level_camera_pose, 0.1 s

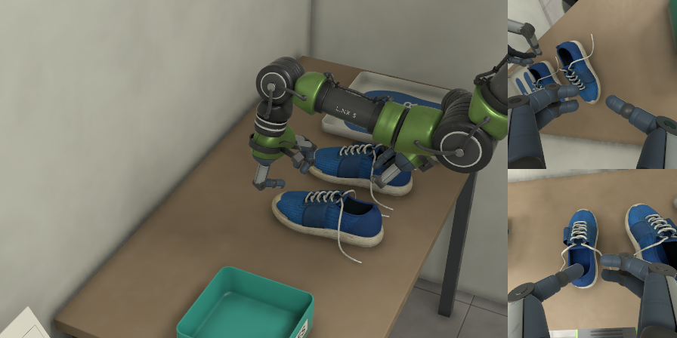R 245 1067 1438, -60 74 30, 44 0 90, 21, tips 0 -20 129, 12 19 131, -12 19 131. L 66 1002 1345, 35 91 23, -75 42 -50, 34, tips 0 26 129, 12 -25 130, -12 -25 130. Base. Camera 1213, -1 59 81, 100 1 0
R561767609440574530544500590021t500500500i500500500m500500500 L517750586535591523425542450034t500500500i500500500m500500500 B500500500

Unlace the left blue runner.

R558780610441575529544500590022t500499500 L517751586535591523425542450034i500499501m500499501
